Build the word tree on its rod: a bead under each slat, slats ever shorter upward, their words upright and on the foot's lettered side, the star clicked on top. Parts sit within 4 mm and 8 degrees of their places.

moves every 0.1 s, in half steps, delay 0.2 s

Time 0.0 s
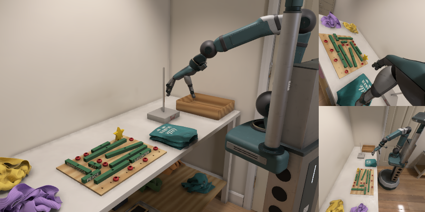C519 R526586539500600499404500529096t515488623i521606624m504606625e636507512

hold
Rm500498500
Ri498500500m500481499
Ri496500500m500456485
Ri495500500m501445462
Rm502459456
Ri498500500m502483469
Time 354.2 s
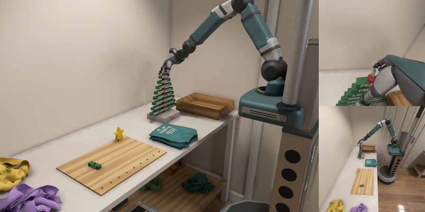C519 R507586637456588484467500594072t516488623i515606624m506543574e598487575

R492440471511478491500t500510500i500489500
R469450441518466488500t500509499i500490499
R456468420522458487500t500510500i500489500
R450492405522454487500t500510500i500488500
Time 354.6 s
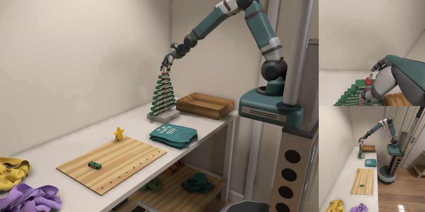C519 R508576634460590486460497592046t516505625i515587626m506543574e602483571

R449514398522454487500t500510500i500488500
R451530399521456491500t500509500i500495500
R453540397521456493500t500509500i500495500
R457546397519458492500t500501499i500495499m500500499
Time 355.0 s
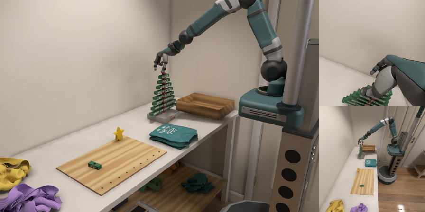C519 R498575614474596491430488570024t516518625i515571625m506543574e600483565

R459548400519460494500t500503500i500497500m499500500
R459552400519460496500t500503499i500498499
R461554400519462496500t500507499i501495499m500500497
R461556400518462498500t500501500i500499500m501500500
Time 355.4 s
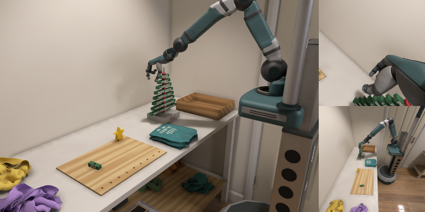C519 R490584595481598499412483544017t516523624i515567625m506543574e593486561

R463556400518462498500t500503500i500497500m500500499
R463556402518464498500t499500500i499501500m500500502
R463556402518464500500t499499500i499503500
R463556402518464500500i499503501
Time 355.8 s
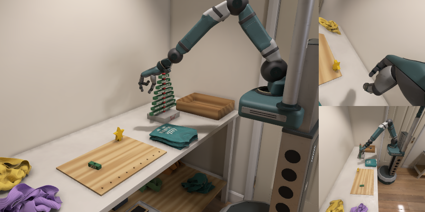C519 R482596575482598507403481515011t516527624i516564625m506543573e583491557

R463556402518464500500i500502501
R462556404520464503500
R462556404520464505500
R460556404520466505500
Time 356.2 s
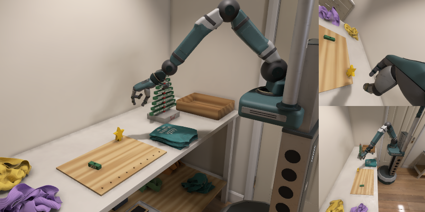C519 R474607556479597516403481487014t515526624i515568626m506543574e573499550

R461554402518466502500
R460552404520466505500
R460550404519466507500
R458550404519468507500
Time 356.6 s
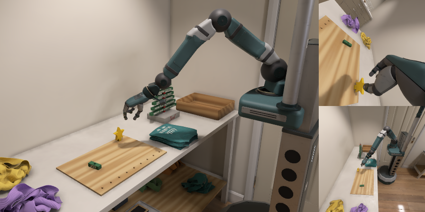C519 R466618540473594523408483464014t515526624i515568626m506543574e565507544

R456550403519468507500
R456548405521468507500
R454546405521468507500
R452542405521468509500
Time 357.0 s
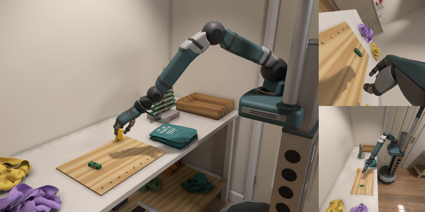C519 R456629518462588530422488438015t515526624i515568626m506543574e556524533

R452542405521470509500
R455536413519472509500
R460530424517476508500
R469520443513482508500
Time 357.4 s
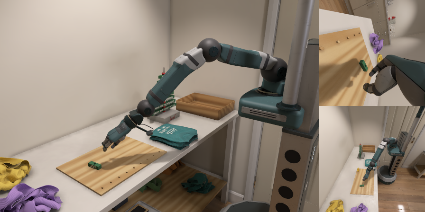C519 R445638500451581533439495421015t515526624i515568626m506543574e552542524

R479512463507488505500
R488504480
R497500494500498502500
hold
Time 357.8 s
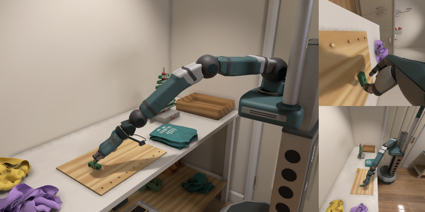C519 R439642489444576534448500414015t515526624i515568626m506543574e552553521

hold
R500498500500500500500
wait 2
R500508500
R500516498
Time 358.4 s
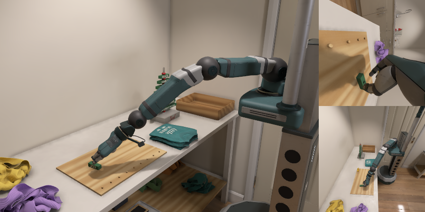C519 R439642489444576534449500414015t515526624i515568626m506543574e552553521

R500520498
R500520500
R500520500
R500518500
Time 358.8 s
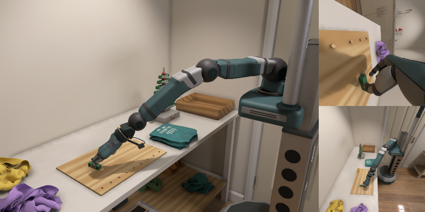C519 R439645489444576534449500414015t515526624i515568626m506543574e552555521

R500514500
R500510500
hold
hold
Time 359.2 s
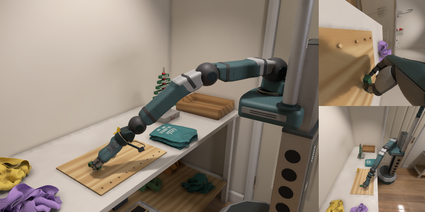C519 R439649489444576534449500414015t515526624i515568626m506543574e552559521

hold
Rt500504501i500494500
hold
Rt500505500i500494500
Rt500506500i500494500
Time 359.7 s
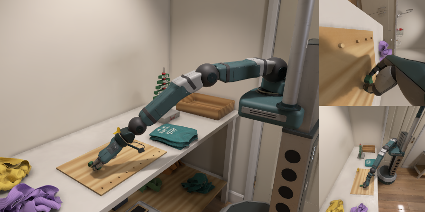C519 R439649489444576534449500414013t515527624i515567626m506543574e552560521

Rt500503499i500497499
Rt501506498i501493498m500500499
Rt501510496i502490496m500500497
Rt501512496i502489496
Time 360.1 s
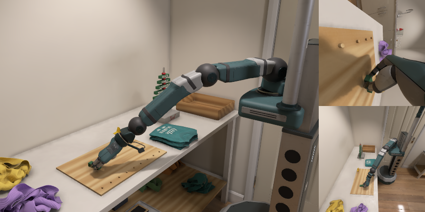C519 R439649489444576534449500414008t515530625i515562626m506543574e552560521

Rt501511497m500500497
Rm500500497
Rm500500497
hold
Rm500500497
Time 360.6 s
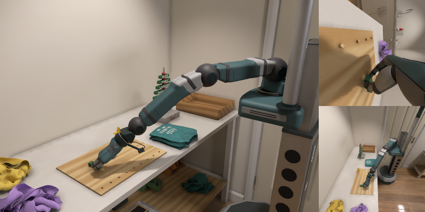C519 R439649489444576534449500414007t515531624i516560625m506544569e552560521

R500492500
R500478500
R502468502m500500497
R505464507496504497500
R514466516489512490500
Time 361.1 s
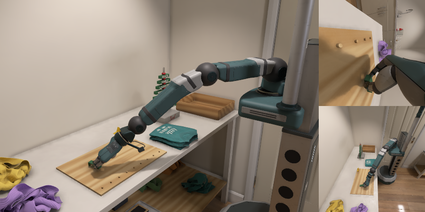C519 R439647489444576534449500414007t515531624i516560625m507544567e552558521

R526468530480522483500m500501498
R538470545473534476500
R547468559465544471500
R554464566464550467500
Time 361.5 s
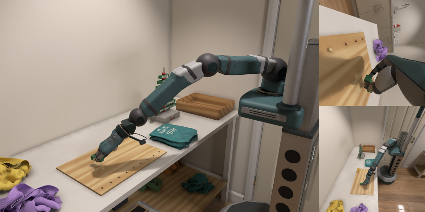C519 R443640493454583531439496421007t515531624i516560625m507544563e552543523

R557464570464554465500
R557468572466556465500
R557470574466558467500
R559472574468560468500
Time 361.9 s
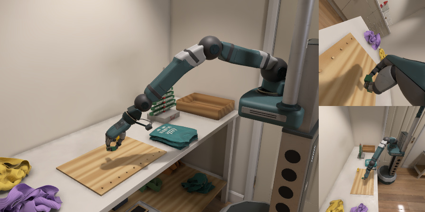C519 R456633505483597519414495449007t515531624i516560625m507545563e556527530

R561472575470562468500
R561474575474562468500
R561476575476562469500
R562478577478564469500
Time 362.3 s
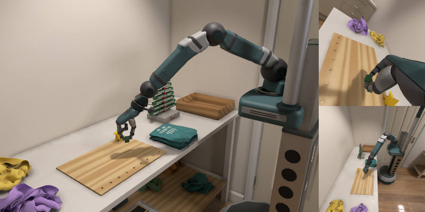C519 R469628519509600498401509490007t515531624i516560625m507545563e561515538

R564480579480566469500
R564484579482566471500
R566486577484566472500
R566486577486566470500
